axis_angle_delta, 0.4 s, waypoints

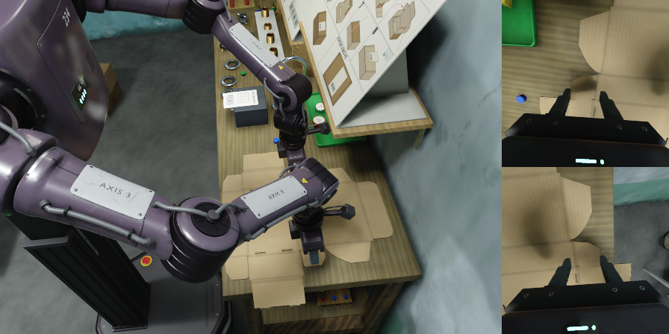R 536 -134 54, 10 -6 -99, -1 -100 6, 55. L 540 122 54, 10 5 -99, -1 -100 -6, 55. Base. Camera 416 -567 916, -1 64 -77, 99 -8 -8

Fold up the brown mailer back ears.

right position: -0.1 -1.2 0.2; rotation: 0.99 -0.02 0.12 4.1
left position: 0.0 1.2 0.1; rotation: -1.00 0.00 -0.06 4.0
base: 0.0 0.0 0.0
